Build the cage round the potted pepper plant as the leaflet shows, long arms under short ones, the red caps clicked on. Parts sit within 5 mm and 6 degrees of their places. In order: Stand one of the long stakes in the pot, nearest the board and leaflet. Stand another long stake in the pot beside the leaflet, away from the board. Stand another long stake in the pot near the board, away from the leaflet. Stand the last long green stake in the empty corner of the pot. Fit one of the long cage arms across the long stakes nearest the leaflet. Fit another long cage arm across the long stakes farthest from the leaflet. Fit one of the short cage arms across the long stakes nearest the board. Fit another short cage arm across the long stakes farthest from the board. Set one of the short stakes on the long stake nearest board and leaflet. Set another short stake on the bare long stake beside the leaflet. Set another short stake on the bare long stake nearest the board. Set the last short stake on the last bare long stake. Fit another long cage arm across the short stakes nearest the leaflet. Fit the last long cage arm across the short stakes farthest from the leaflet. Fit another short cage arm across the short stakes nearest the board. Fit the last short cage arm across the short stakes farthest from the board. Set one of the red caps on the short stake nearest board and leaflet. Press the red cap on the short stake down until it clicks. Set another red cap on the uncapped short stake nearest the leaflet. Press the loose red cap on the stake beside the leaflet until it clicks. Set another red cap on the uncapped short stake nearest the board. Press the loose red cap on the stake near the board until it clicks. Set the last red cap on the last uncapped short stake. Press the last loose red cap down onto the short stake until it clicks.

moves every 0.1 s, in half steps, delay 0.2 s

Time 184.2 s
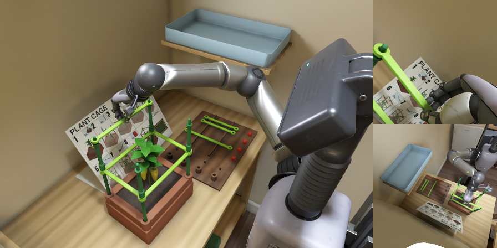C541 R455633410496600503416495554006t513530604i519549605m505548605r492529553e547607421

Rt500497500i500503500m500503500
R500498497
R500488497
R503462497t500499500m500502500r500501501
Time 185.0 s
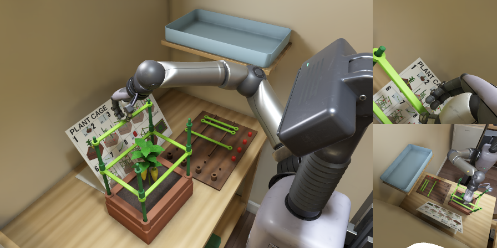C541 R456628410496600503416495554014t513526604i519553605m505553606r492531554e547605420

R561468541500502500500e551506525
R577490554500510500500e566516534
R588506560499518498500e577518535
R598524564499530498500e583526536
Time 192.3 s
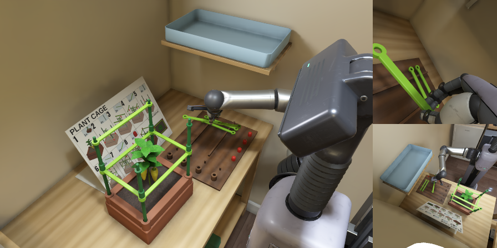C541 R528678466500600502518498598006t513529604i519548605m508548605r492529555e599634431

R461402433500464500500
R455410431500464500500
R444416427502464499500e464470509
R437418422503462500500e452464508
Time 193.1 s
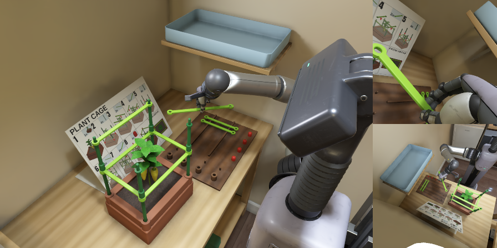C541 R512647443499600504474496596006t513529604i519548605m508548605r492529555e589623432

R438422398501458502500
R445426390501458502500
R452432384501458502500
R460438378501458502500e448454480
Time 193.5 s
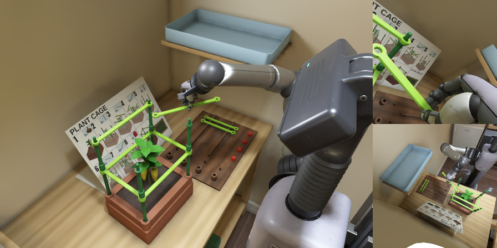C541 R500634428498600504451495587006t513529604i519548605m508548605r492529555e580613430

R466446373501458502500e448456478
R471452372501460502500e450460476
R472464376501462502500e450460473
R474478385501466502500e453466474
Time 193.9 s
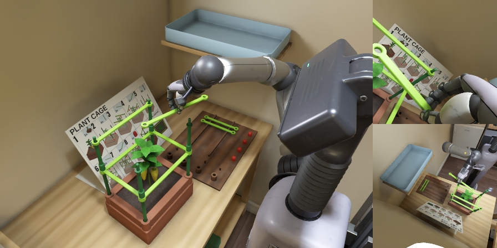C541 R493624407496600504432494573006t513529604i519548605m508548605r492529555e571605427

R478502410498476501500e461478480
R484520436e470490488
R491522464
R496514483
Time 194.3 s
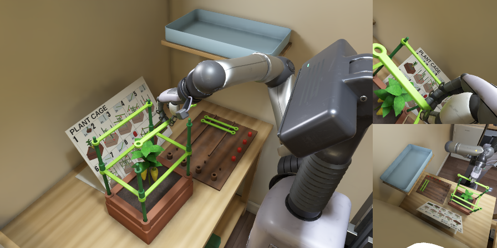C541 R489621390494600504420493559006t513529604i519548605m508548605r492529555e563600423

R498504494500500500500
hold
hold
R499516498500500497500
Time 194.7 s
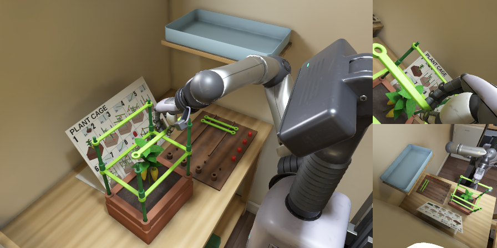C541 R488623387494600503419493558006t513529604i519548605m508548605r492529555e562600423

R499530498501498494500
R499534498
R499524498
R500514497502500499500
R500510497
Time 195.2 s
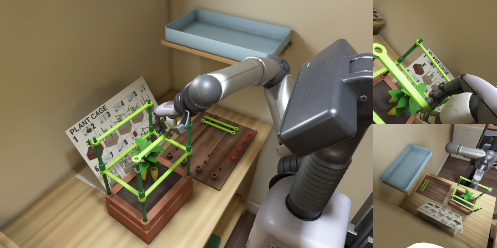C541 R488627387497600504419495558006t513529604i519548605m508548605r492529555e562601423

R500510497
R500512497
R500518497
R500522497
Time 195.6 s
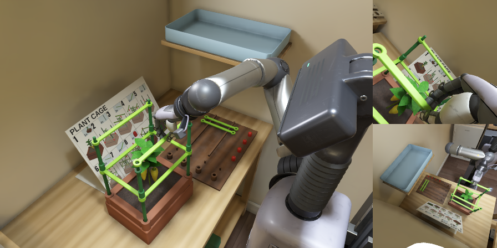C541 R488630387497600504419495558006t513529604i519548605m508548605r492529555e562602424

R499518498
hold
hold
R500500497
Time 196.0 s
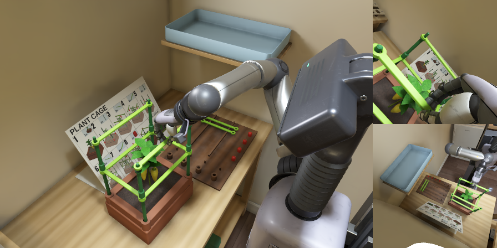C541 R488633387497600504419495558006t513529604i519548605m508548605r492529555e562603424

hold
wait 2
R499504496t501518493i498491497m497490495
R499508496t500506498i499497499m499497498
Rt500499500i500501500m500501500
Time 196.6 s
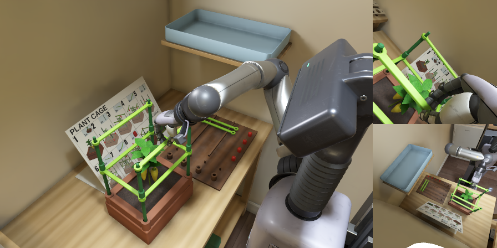C541 R488633387497600504419495558006t513529604i519548605m508548605r492529555e562603424

R499504498t500498500i500502500m501502500
R499498498t500497500i500503500m501503500
R500492500t500497500i500503500m501503500
R500470500e500496497
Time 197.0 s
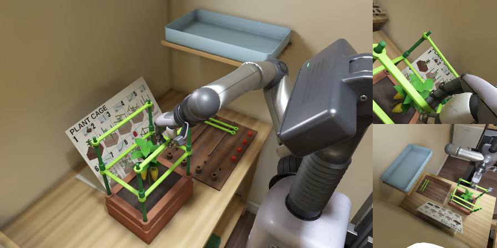C541 R488634387497600504419495558011t513526604i519550605m508550605r492529555e562603424

R502452506t500499500m499503500r500502500e505492496
R504454527m498502500r500503501e515500503
R507470553500502500500i501501500r500504501e531512513
R505494586500506500500m498500500e540530524
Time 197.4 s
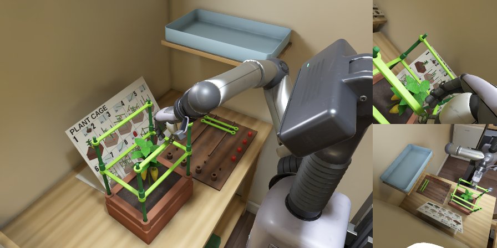C541 R488629388497600504419495558016t513524604i519553605m508553605r492530555e563602424

R500514611500514500500r500502500e543540527
R494532626500524500500e536542525
R492542630499534498500t500501500e529540520
R495550627499540498500e525538518
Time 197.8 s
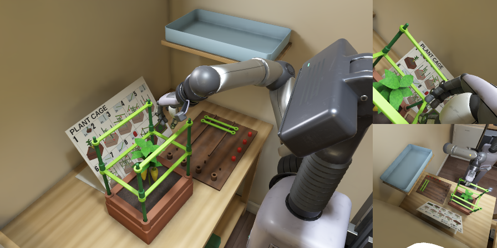C541 R489629402497600504421496561017t513524604i520553605m506554605r492533555e568606427

R503556624500542500500e524538517
R517562620500542500500e531540516
R531568614500542500500
R546572604500542500500
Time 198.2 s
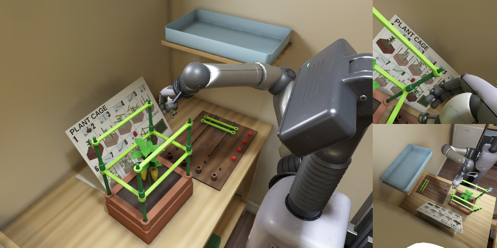C541 R489637424499600503437497578016t513525604i520553605m506554605r492533555e572612430

R558576597500540500500
R571578587500540500500
R578580581500542500500
R585578573500542500500
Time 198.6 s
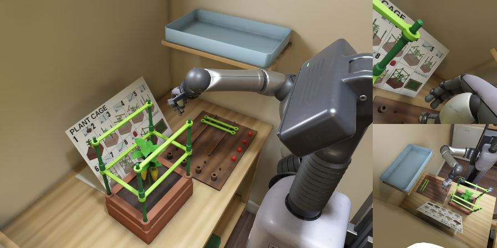C541 R498652444499600503460497592016t513525604i520553605m506554605r492533555e582621433

R587578569499542498500
R588578568499542498500
R589580569499542498500
R588578570500542500500
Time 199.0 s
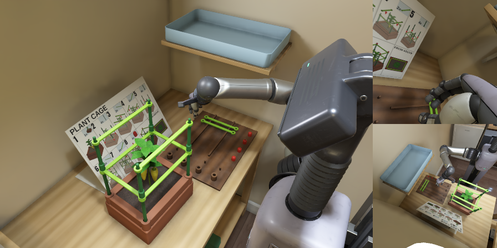C541 R513665456500600502483498599016t513525604i520553605m506554605r492533555e593629432

R585578576500540500500
R578578581500540500500
R572578589500540500500
R564576595500542500500
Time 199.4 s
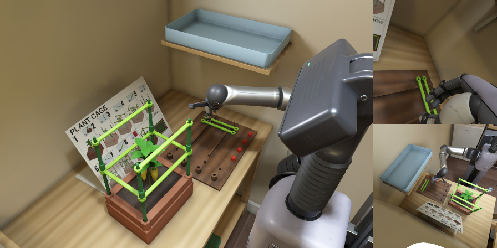C541 R526677467500600501504499600016t513525604i520553605m506554605r492533555e599634431

R556574601500542500500
R544572606500542500500
R535574610500542500500e440500521
R527574609501540502500
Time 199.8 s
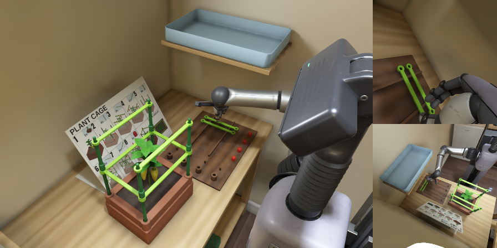C541 R538692486501600500531500595016t513525604i520553605m506554605r492533555e598635431

R523576605501538502500
R518574586501526502500
R515568563
R508546535
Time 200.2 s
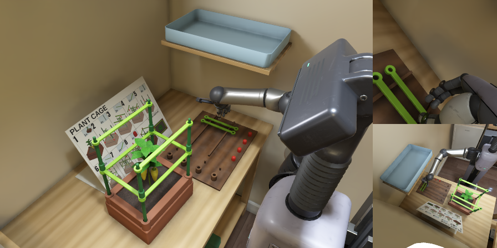C541 R543705503500600499551500586016t513525604i520553605m506554605r492533555e584637434

hold
hold
hold
hold
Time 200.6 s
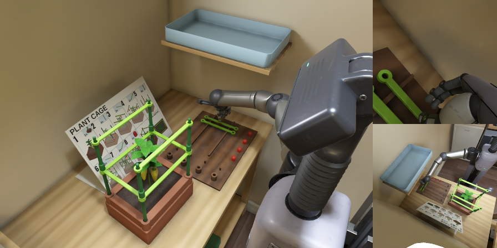C541 R544711508500600500553500585016t513525604i520553605m506554605r492533555e579639435

R499514498
R499528498
R499536498
R499532498
R500522497
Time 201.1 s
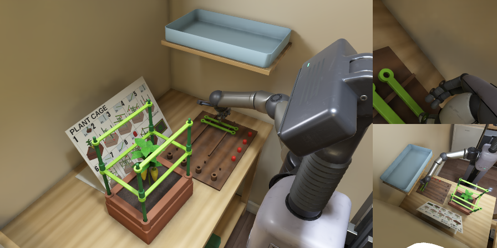C541 R544714508500600500553500585016t513525604i520553605m506554605r492533555e577640435

R500512497
hold
hold
hold
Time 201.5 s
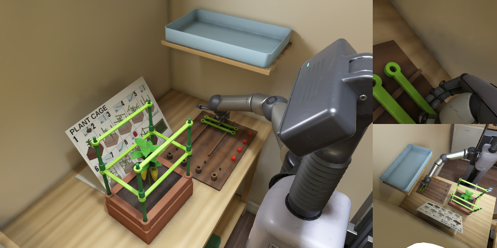C541 R544718508500600500553500585016t513525604i520553605m506554605r492533555e576642435

R500498497t500504500i500495500m500496500
R502498496t500505500m500495500
Ri500494500
Rt500501500i500495500m500495500
R502498499t500506498i499497499m499498499
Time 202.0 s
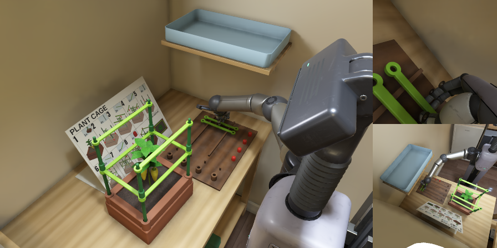C541 R544718508500600500553500585010t513528605i520550606m506550605r492533555e576642435

Rt501516494i498493497m499494497r500501498
Rt503525489i497490495m499491494r500500497
Rt503525489i497488495m499489494
Rr500500498
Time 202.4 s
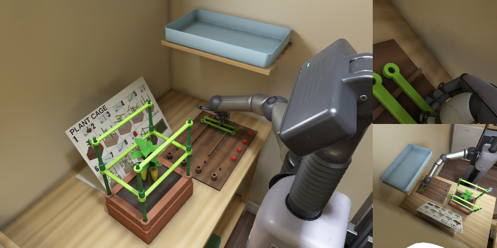C541 R544718508500600500553500585008t513528604i520549606m505549605r492533555e576642435

Ri498487495r500500498
Rr500497500
Rr500497500
hold
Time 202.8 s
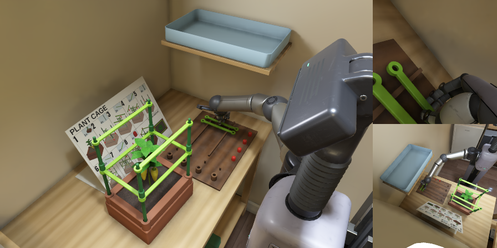C541 R544718508500600500553500585006t513530604i519549606m504549605r492532552e576642435

Rr500498501
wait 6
R500476497500498500500
R499454496500494500500
R497430487500480500500
R494422474500466500500
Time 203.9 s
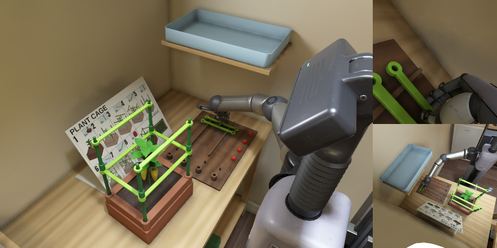C541 R544716508500600500552500585006t513530604i519549606m504549605r492529553e578640435

R490424459502456499500
R487430446502454499500
R484438436500452500500
R483442431500452500500
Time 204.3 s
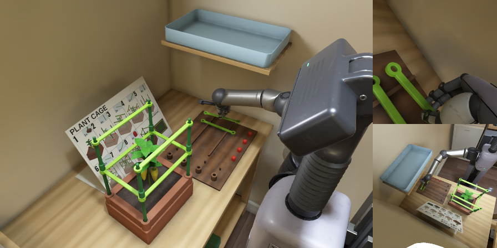C541 R543704504500600500535500594006t513530604i519549606m504549605r492529553e591636433

R482448427501450502500
R481452425501452502500
R480454424500452500500
R478454425500452500500
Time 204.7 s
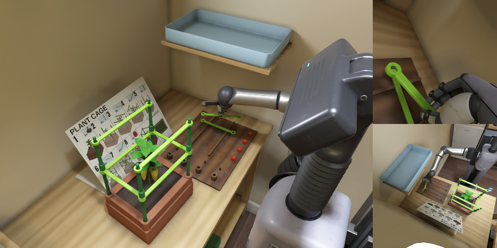C541 R540695493500600501508499600006t513530604i519549606m504549605r492529553e604638429

R477456424500450500500
R478456425500450500500
R480454424500452500500e535510479
R479452427500452500500
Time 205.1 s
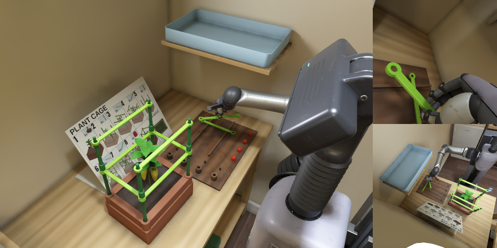C541 R537688482500600501483499599006t513530604i519549606m504549605r492529553e610640426

R479450427500452500500
R478448428500452500500
R479446430500452500500
R477444431500452500500
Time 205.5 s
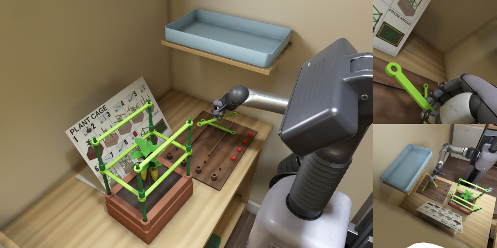C541 R533680468499600502453498588006t513530604i519549606m504549605r492529553e616642422

R479444432500450500500
R478442435500450500500
R480440437500450500500
R478438438501452502500
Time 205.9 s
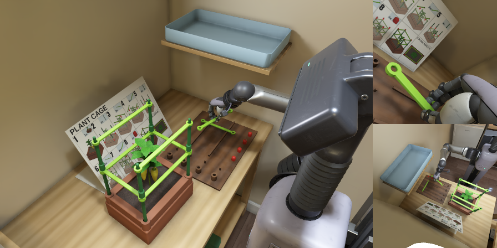C541 R529672458499600502432498574006t513530604i519549606m504549605r492529553e617643421

R478436438500452503500
R476436439498452501500
R476434442500452500500
R476434445500452500500
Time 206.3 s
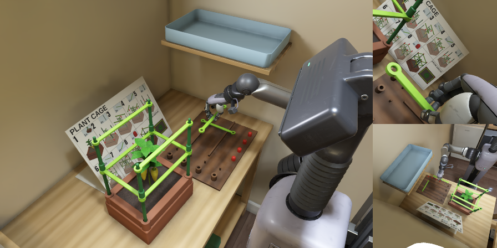C541 R525660446497600502413497549006t513530604i519549606m504549605r492529553e616642422

R474432446500452500500
R473432447498450501500
R471432449498450501500
R468430451498452501500
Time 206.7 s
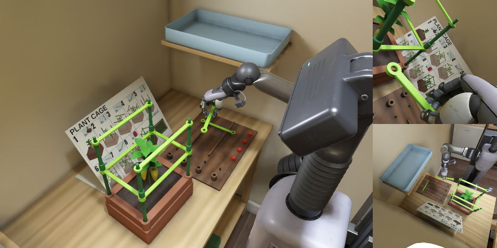C541 R521649437497600501403497522006t513530604i519549606m504549605r492529553e611638425

R463430455500452500500
R459430459500452500500
R454430462501452502500
R451432468501452502500
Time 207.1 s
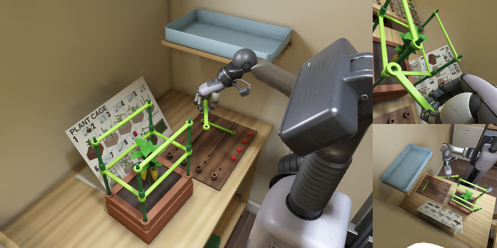C541 R516638430497600499400497494006t513530604i519549606m504549605r492529553e603630429

R447434473500452503500e425450512
R443434477498452501500
R439436482498450501500
R436438485500452500500
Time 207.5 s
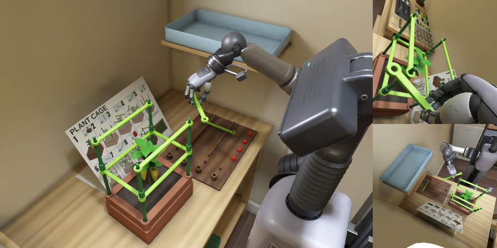C541 R508626425496600499406496466006t513530604i519549606m504549605r492529553e591621431

R435446483500452500500
R435458480500454500500
R440484479500458503500
R448512480500462503500
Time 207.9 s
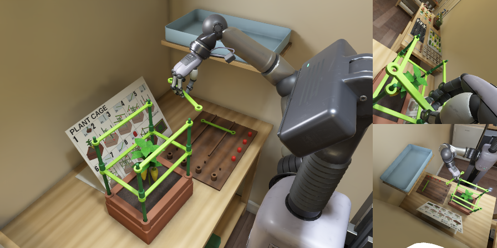C541 R498617423497600497417496444006t513530604i519549606m504549605r492529553e579614431

R464542488500462500500
R478558495500462500500
R489548499500472500500
hold
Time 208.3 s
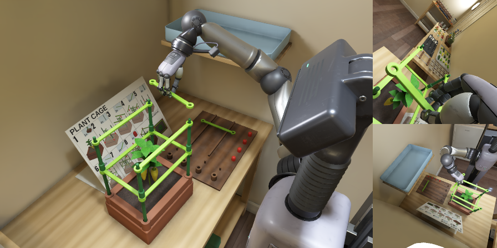C541 R489617420497600496433495426006t513530604i519549606m504549605r492529553e567611429

R499506498500494500500
hold
hold
hold
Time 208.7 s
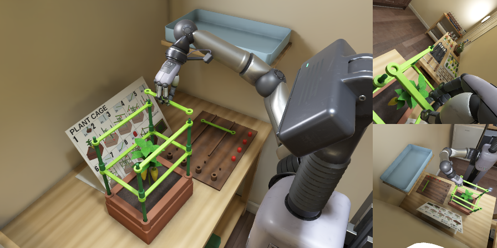C541 R488624420497600495443495418006t513530604i519549606m504549605r492529553e564614430

R502516496499500498500
R502530496496502495500
R502532496e505522509
R500522497
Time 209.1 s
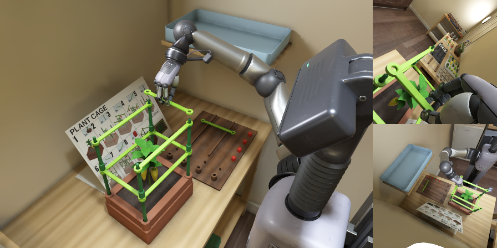C541 R488626420498600495443495418006t513530604i519549606m504549605r492529553e565615430

R499512496
R500510497
R500510497
R500510497
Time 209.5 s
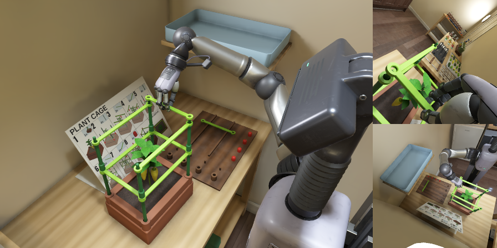C541 R488629420499600494443494418006t513530604i519549606m504549605r492529553e565617431

R500514497
R502516496
R502514496
hold
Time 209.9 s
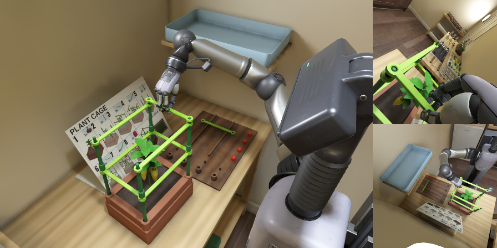C541 R488631420499600494443494418006t513530604i519549606m504549605r492529553e566618431

hold
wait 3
R500500497t502518493i498490496m500492496
R499502498t501506498i499497499m500497499
R499504498t500499500i500501500m500501500
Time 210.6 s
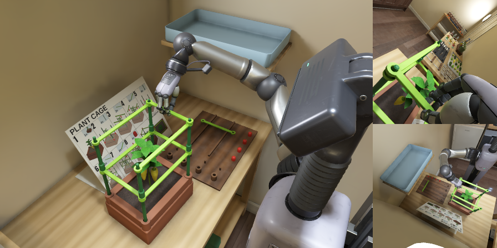C541 R488633420499600494443494418006t513530604i519549606m504549605r492529553e566618432

R500502497t500498500i500502500m500502500
R500498497t500497500i500503500m500503500
R500488497m500503500
R502464496500508500500
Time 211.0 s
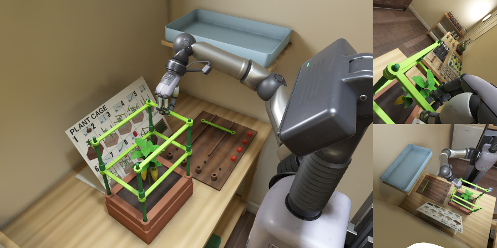C541 R488633420499600494443494418011t513528604i519551606m504551605r492529553e566619432

R505436493500518500500i501502500m500501500r500502501
R514418491501530502500t500499500m501500500r500503502
R522416490501540502500m501500500
R533426496500544500500r500502501
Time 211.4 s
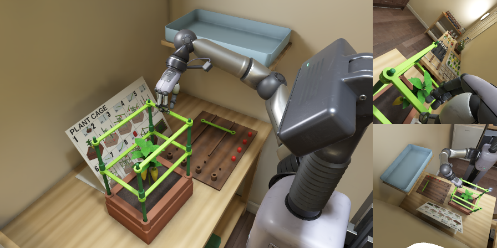C541 R488629420499600493440494420014t513526604i519553606m504553605r492530553e566617431

R541442503500544500500
R551468515500542500500r500501501
R559496522502542499500
R564524528502546499500
